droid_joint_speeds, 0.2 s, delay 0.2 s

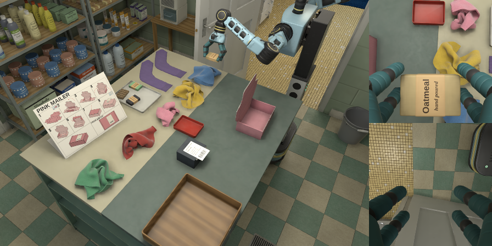R joints 69 147 -100 116 -82 63 53, 80 -586 72, 0 0 -100, -5 100 0, 57, tips 18 -37 131, 19 36 131, -19 37 131, -19 -37 131. L joints 53 104 -28 104 -102 115 0, 319 585 326, -2 42 -91, 100 5 0, 65, tips 19 41 131, 19 -40 131, -19 -44 131, -19 44 131. Torso joints 723. Base. Camera -282 1824 1233, 37 -58 -73, -84 -54 1

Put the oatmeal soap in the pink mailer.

[0.00, 0.00, 0.00, 0.00, 0.00, 0.00, 0.00, 0.49, 0.000, 0.000, 0.000, 0.000, 0.000, 0.000, 0.000, 0.000, 0.000, 0.000, 0.000, 0.000, 0.00, 0.01, -0.01, 0.00, 0.01, 0.00, 0.00, 0.42, 0.000, 0.000, 0.000, 0.000, 0.000, 0.000, 0.000, 0.000, 0.000, 0.000, 0.000, 0.000, 0.000, -0.016, 0.000, 0.00]
